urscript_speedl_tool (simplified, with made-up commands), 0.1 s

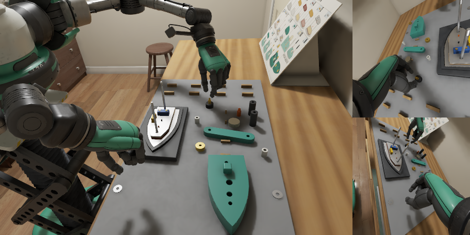R -133 350 320, -1 100 1, 79 0 61, 7, tips 15 31 124, 15 63 125, 7 43 74, -10 40 66, -22 40 59. L 70 375 625, -6 100 -3, -42 0 91, 12, tips 15 -28 124, 16 -66 125, 6 -43 74, -10 -40 66, -21 -39 59. Base. Camera 442, -5 60 80, 100 9 0

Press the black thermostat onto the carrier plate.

right: speedl(in_tool([0.000, 0.000, 0.000, 0.00, 0.00, 0.00]), a=5)
right: rq_move(236)
right: set_thumb([0.000, 0.000, 0.000])
right: set_index([0.000, 0.000, 0.000])
right: set_middle([0.000, 0.000, 0.000])
right: set_ring([0.000, 0.000, 0.000])
right: set_little([0.000, 0.000, 0.000])
left: speedl(in_tool([-0.003, -0.007, 0.027, 0.00, 0.00, 0.00]), a=5)
left: rq_move(224)
left: set_thumb([0.000, 0.000, 0.000])
left: set_index([0.000, 0.000, 0.000])
left: set_middle([0.000, 0.000, 0.000])
left: set_ring([0.000, 0.000, 0.000])
left: set_little([0.000, 0.000, 0.000])
set_base([0.000, 0.000, 0.00])
